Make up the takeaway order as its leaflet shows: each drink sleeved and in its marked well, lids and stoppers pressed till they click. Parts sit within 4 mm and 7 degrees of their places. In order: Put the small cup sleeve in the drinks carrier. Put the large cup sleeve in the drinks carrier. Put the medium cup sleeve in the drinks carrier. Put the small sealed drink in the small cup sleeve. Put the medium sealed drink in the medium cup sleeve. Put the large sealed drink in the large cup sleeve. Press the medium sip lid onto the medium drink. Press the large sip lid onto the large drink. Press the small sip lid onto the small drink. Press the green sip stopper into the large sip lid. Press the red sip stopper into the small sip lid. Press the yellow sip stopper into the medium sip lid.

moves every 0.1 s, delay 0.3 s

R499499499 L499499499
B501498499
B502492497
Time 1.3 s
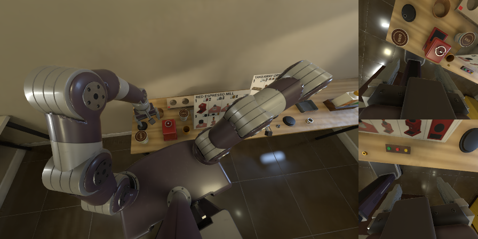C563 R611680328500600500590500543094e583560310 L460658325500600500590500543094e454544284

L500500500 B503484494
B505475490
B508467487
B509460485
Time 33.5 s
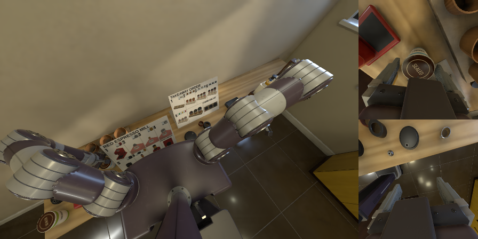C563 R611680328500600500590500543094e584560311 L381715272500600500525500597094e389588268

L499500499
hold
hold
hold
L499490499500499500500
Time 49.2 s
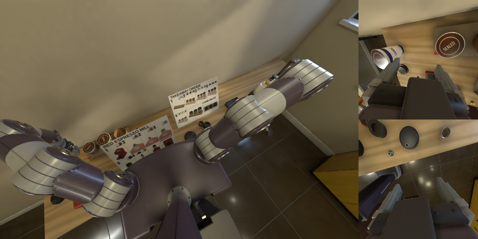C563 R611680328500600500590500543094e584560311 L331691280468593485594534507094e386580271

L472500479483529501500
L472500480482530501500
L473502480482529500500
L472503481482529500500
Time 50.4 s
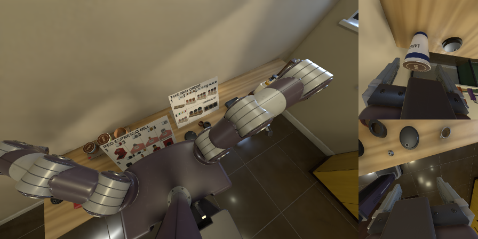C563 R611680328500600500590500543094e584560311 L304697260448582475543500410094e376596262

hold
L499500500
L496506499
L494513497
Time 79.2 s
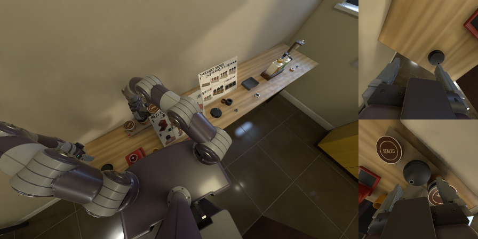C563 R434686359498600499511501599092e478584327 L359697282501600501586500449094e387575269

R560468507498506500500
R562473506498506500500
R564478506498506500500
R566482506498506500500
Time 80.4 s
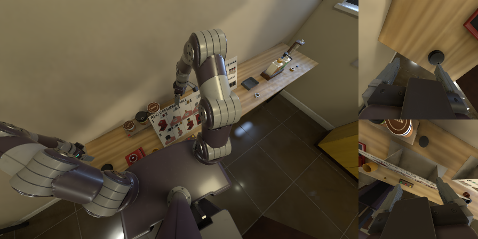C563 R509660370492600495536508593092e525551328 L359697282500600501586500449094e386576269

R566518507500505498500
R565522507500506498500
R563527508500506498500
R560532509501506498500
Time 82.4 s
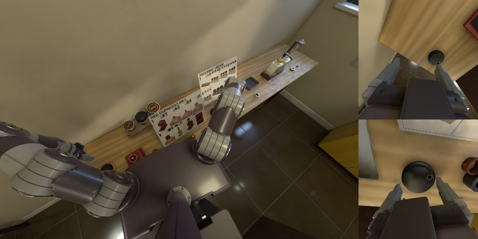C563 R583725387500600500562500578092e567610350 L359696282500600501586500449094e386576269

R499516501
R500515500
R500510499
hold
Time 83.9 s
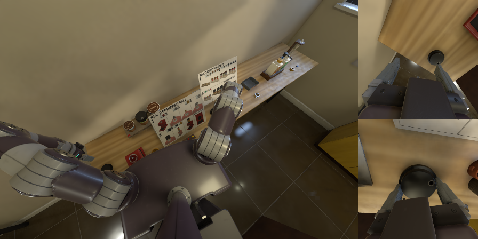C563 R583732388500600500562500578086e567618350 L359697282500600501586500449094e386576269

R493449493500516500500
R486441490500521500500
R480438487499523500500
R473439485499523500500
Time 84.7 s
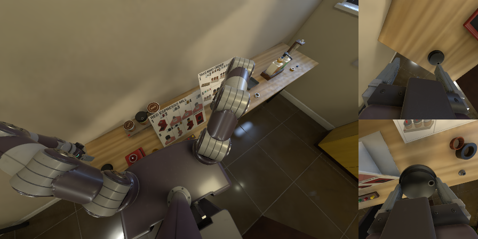C563 R572693381502600502591497541086e558577344 L359697282500600501586500449094e386576269

R450457491499522501500
R446461493499522501500
R443465496499522502500
R440470499499522502500
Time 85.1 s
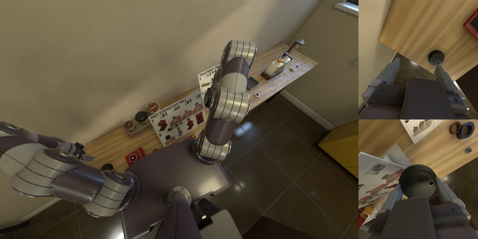C563 R553673376503600501600497509086e545559336 L359697282500600501586500449094e386576269

R438475502500522501500
R436481504500522501500
R435486505500521502500
R435493506500521502500
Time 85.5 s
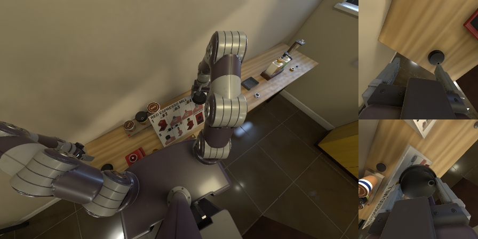C563 R529661375503600500597497477086e532551329 L359697282500600501586500449094e386576269

R434498507500521502500
R435505506500521502500
R435511506501522502500
R437519503501521501500
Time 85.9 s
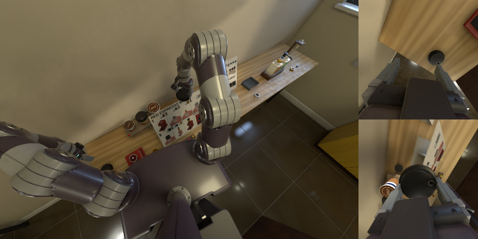C563 R502657377502600499586498449086e518553329 L359697282500600501586500449094e386575269

R439526500501521501500
R444534496501521502500
R450540493501520502500
R461544491501519502500
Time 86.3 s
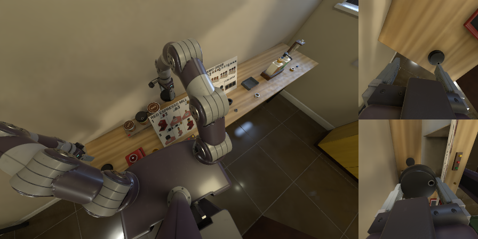C563 R475665378502600499566498425086e503563333 L359697282500600501586500449094e387575269

R473544491502517501500
R486536493502512501500
R494525496501507501500
R499512499
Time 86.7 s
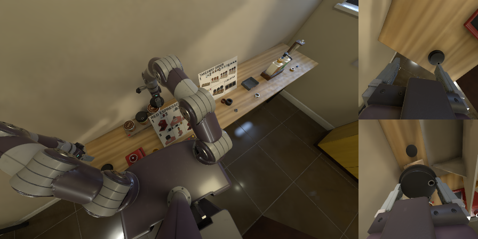C563 R459683374501600499543499410086e491578335 L359697282500600501586500449094e387575269

R501504499500501501500
hold
hold
hold
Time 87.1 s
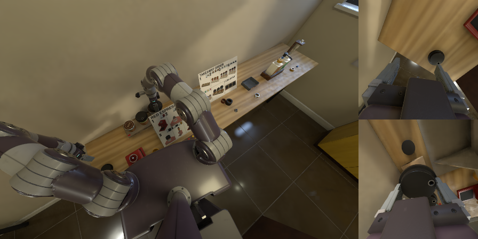C563 R457690373500600500537500407086e489583336 L359697282500600501586500449094e387575269

hold
R502499500
hold
R502499500
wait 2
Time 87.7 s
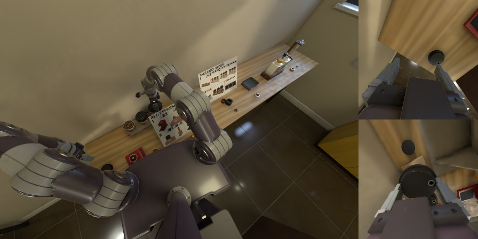C563 R457690373500600500537500407086e489583336 L359697282500600501586500449094e387575269

R494501500
R487504501
R487508501
R492511501
R497512500
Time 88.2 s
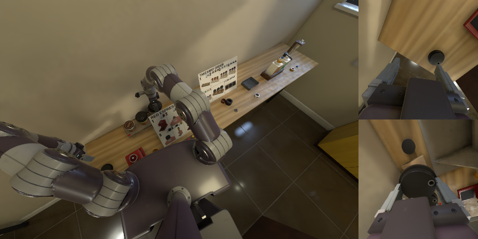C563 R454690374501600500537500407086e488585336 L359697282500600501586500449094e387575269

R500510500
R502509499
R502507499
R502507499
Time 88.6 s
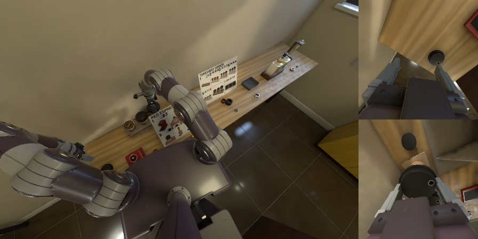C563 R452695374500600500537500407086e486590336 L359697282500600501586500449094e387575269

hold
hold
hold
R502503499 L505504495500501500488
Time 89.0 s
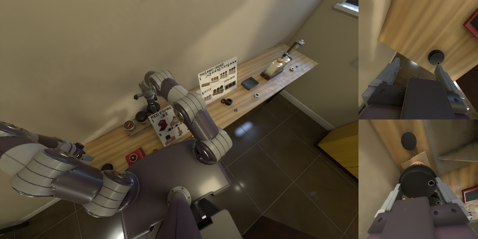C563 R451696375500600500537500407086e486591337 L359697283500600501586500449094e387576270

R502500499500500500514 L511510489
L518519481500502500500
L523526473500503500500
L527533468500503500500
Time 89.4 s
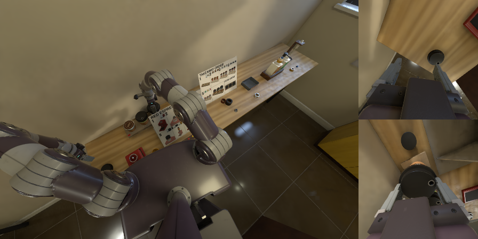C563 R451696374500600500537500407094e486591337 L361699281501600501585500448082e386576269

R502498499 L528537468500503501500
R502490499 L523539474500503501500
R502479500 L517537481500503500500
R507465501500504500500 L511529489500502500500
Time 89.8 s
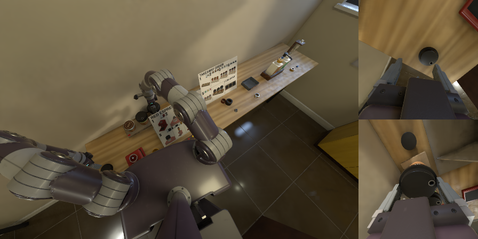C563 R451696374500600500537500407094e486591337 L371712269501600501583500444082e383585264

R516455501500508499500 L506519495
R530452502500511499500 L503509499501501501500
R543455502499512499500
R554461499499513499500
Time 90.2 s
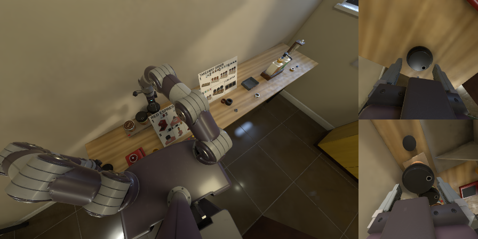C563 R454683375500600500532500405094e489580335 L376725263501600500581499442082e384598261

R559467495499513498500
R561473490499513498500
R561478487499513499500
R562481482499513499500
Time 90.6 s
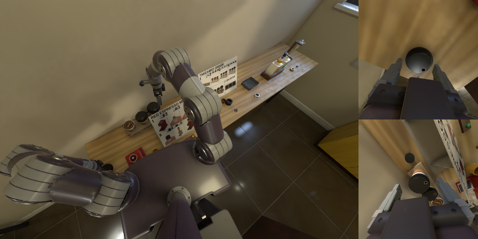C563 R477665375501600500512500401094e502563332 L376726264500600500581500441082e386599260

R562482479499513498500
R562483477500513498500
R562484475500513499500
R561484473500514499500
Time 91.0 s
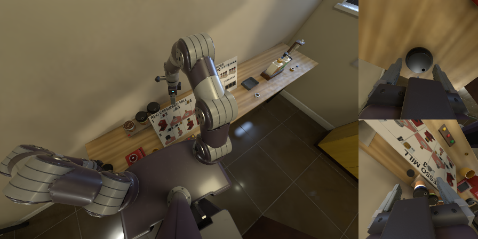C563 R502657368501600500493500400094e517551325 L376726264500600500581500441082e386599260

R560484473499514499500
R560483473499513499500
R559481474500513499500
R559480474500513499500
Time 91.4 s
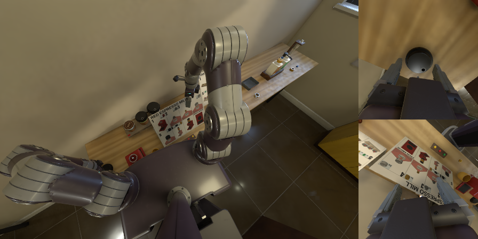C563 R527651359501600500474500403094e531542314 L376726264500600501581500441082e386599260

R558479475499513499500
R555480478499512499500
R549481481499511500500
R537485487500509499500
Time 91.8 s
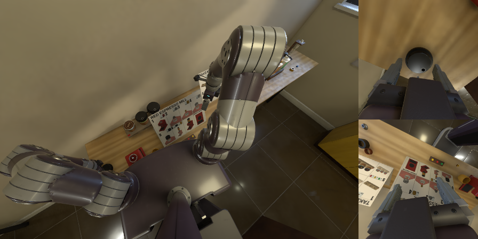C563 R550642350500600500457500410094e539537302 L375726264500600501581500441082e386599260

R524490492500505499500
R512495496499502499500
R505498498499501499500
hold
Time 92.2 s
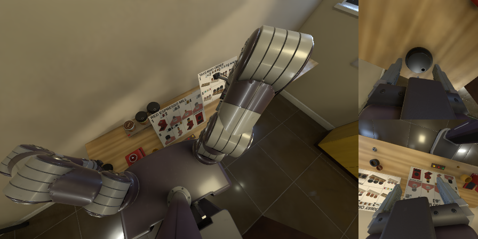C563 R563637346499600501448501415094e542535297 L375726264500600501581500441082e386599260

R501500500
hold
hold
L501504498
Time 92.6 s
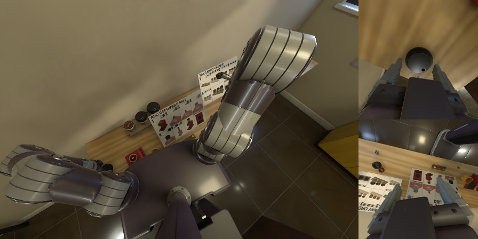C563 R564637345500600500447500415094e542535297 L376726264500600500581500441082e386599260

L501510496
L501515497
L500515499
L501509499
hold
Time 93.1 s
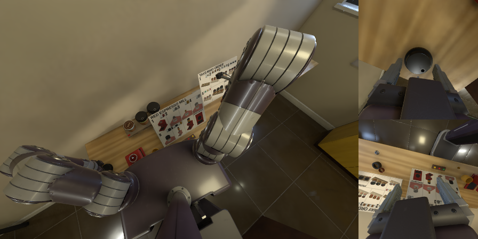C563 R564637345500600500447500415094e542535297 L376729263500600500581500441082e385603260

hold
hold
L501500500500500500483
hold
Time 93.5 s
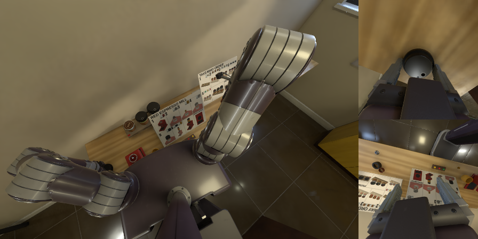C563 R564637345500600500447500415094e542535297 L376732263500600500581500441082e385605259

L500501500
hold
hold
hold
L500490501500499500500
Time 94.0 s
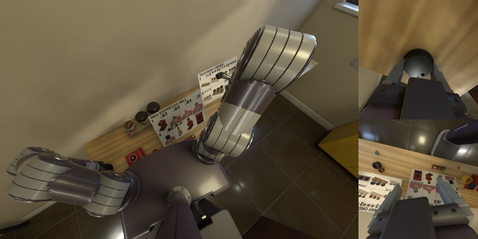C563 R564637345500600500447500415094e542535297 L376732263501600500581500441069e385605260

L501479504500498501500
L507468517500496500500
L516463532500493499500
L521462546500491499500
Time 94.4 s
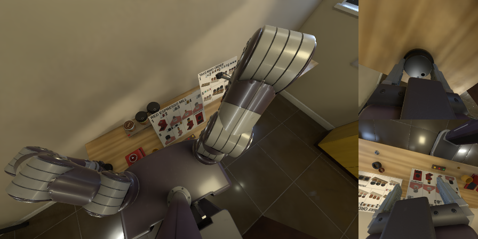C563 R564637345500600500447500415094e543535297 L376728264500600500582500442069e385601261

L523465554500491499500
Re500501500 L523470555501491499500e520471546
L521473553501491499500
L520475551501492499500
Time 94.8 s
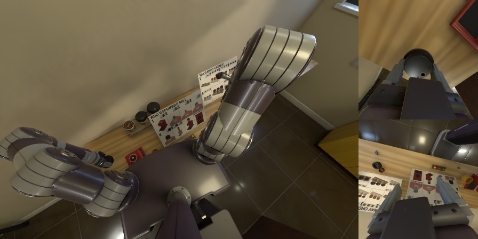C563 R564637345500600500447500415094e542535297 L383713281500600500588500452069e390586276

L521478547500492499500
L520478547500492499500
L521476552499492499500
L523475557499491500500
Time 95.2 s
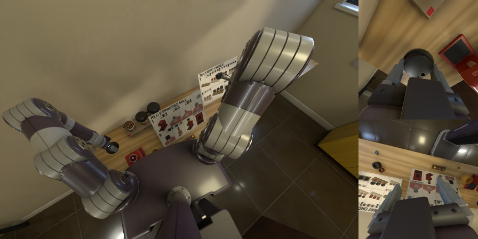C563 R564637345500600500447500415094e542536296 L391704301500600501593501463069e399577292

L526476559500490500500
L526479560501490500500
L525486556501491499500
L522494549501492499500
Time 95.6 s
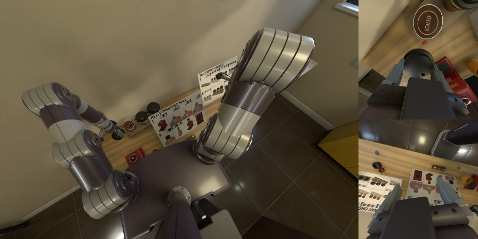C563 R564637345500600500447500415094e542536296 L401694327500600500597500478069e413572301

L514505532501494499500
L507512515
L502509504
hold
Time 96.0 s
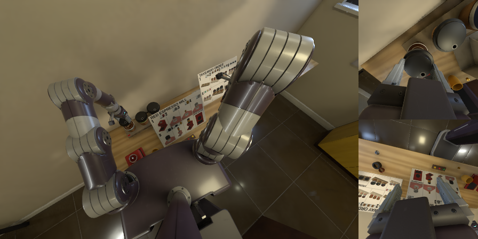C563 R564638345500600500447500415094e542536296 L407692344500600499599499487069e422576308

hold
hold
L499507496
L497515493
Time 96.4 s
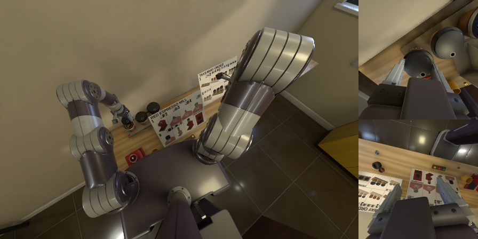C563 R564637345500600500447500415094e542536296 L408695345501600500599499488069e422579309

L495523490
L494526490501500501500
L495524492
L498518496
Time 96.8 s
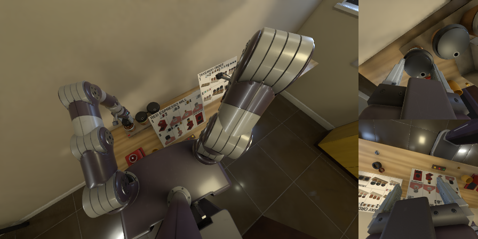C563 R564638345500600500447500415094e542536296 L407701343501600500599499488069e420583310

L500512499
L501510499
L500508500
L500508500
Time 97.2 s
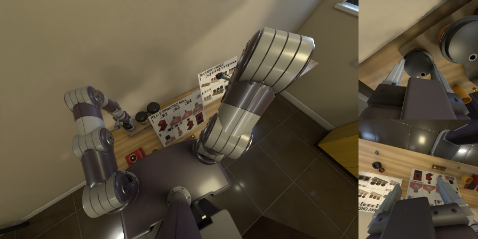C563 R564637345500600500447500415094e542536296 L406709341500600500599500488069e419589311

hold
hold
hold
hold
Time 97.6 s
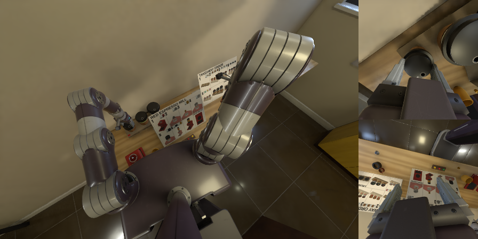C563 R564638346500600500447500415094e542536297 L405711342500600501599500488069e418591313

L500503499
L500500499500500500514
hold
L500500499
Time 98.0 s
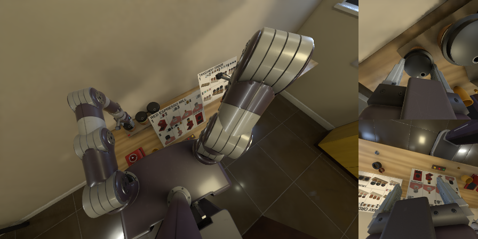C563 R564638345500600500447500415094e542536297 L405711342500600501599500488069e418590312

hold
hold
hold
L500498499
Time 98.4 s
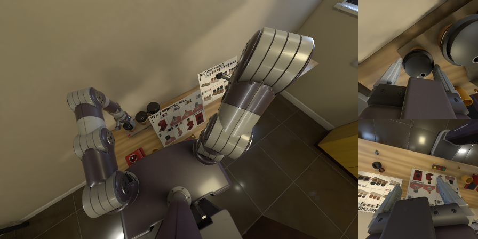C563 R564637345500600500447500415094e542536296 L406710341500600500599500488083e418590312

L500489499
L500478498
L504463491500503499500
L510454481500507499500
L520455469500510499500
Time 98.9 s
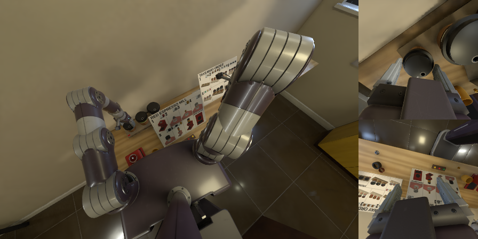C563 R564637345500600500447500415094e542536296 L406708341500600501599500488083e419586311

L530462459500511499460
L541472455500510499460
L549481455499510499468
L556491461499510499500
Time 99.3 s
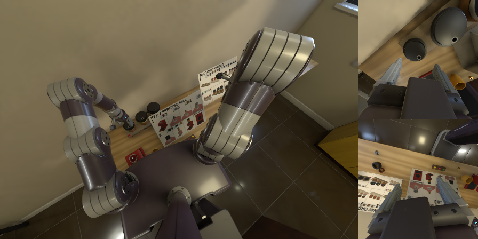C563 R564637345500600500447500415094e542536296 L412690333501600502597500478077e424567303

L562499468499510499500
L565505476500510499500
L566510482500510498500
L567515488500509498500
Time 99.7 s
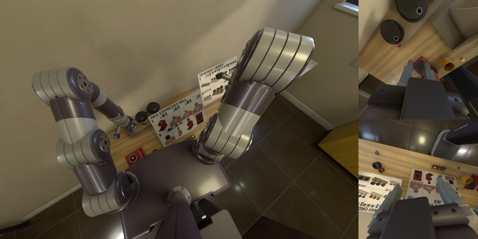C563 R564637345500600500447500415094e542536297 L433684317501600502593500464030e438557301

L567518492499508498500
L566520498499508499500
L562522503500508499500
L551520505500507498500
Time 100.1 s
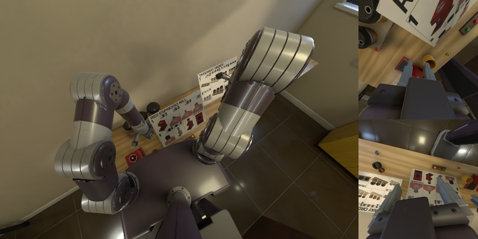C563 R564637345500600500447500415094e542536297 L463690311500600501587500451030e461563300

L538515505500504498500
L530512505500503499500
L528512505500503499500
L525512505500503499500
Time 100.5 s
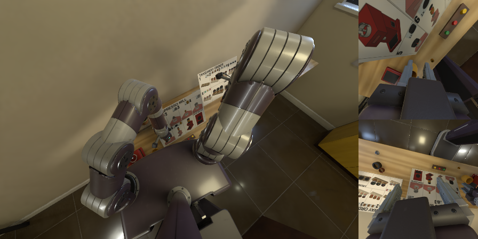C563 R564638345500600500447500415094e541536296 L483699312501600501582500443030e478572302

L522511506500503500500
L520511506500503501500
L520511506
L519511505501502501500
